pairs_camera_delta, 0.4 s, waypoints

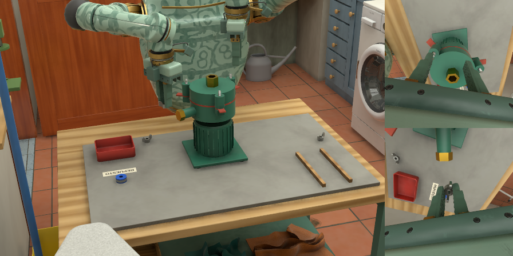R -76 -74 1502, 5 89 45, 70 29 -66, 16. L 130 -206 1559, 4 89 46, -15 46 -88, 58. Base. Camera 836, -4 -89 -45

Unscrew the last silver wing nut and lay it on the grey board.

R: position x=-92 y=+63 z=+21 rotation rx=+0.6 ry=+12.3 rz=+6.5 grip=-16 | L: position x=-71 y=+20 z=-9 rotation rx=-0.3 ry=-0.1 rz=+0.2 | base forward=+0 left=+0 turn_left=+0.0
